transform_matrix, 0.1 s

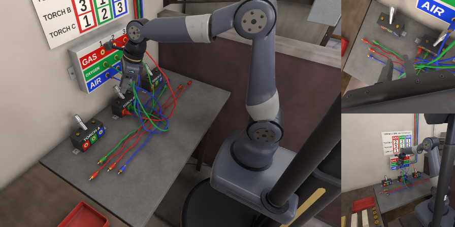R 565 135 253, 26 24 -93, 68 -73 1, 28. Base. Camera 88 620 748, 35 -63 -69, -86 -51 3
matrix: 0.683 0.681 0.264 0.565 0.637 -0.733 0.239 0.135 0.356 0.005 -0.935 0.253; gripper: 0.028
base: 0.000 0.000 0.000

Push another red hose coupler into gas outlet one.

matrix: 0.571 0.792 0.214 0.553 0.738 -0.610 0.288 0.184 0.359 -0.006 -0.933 0.220
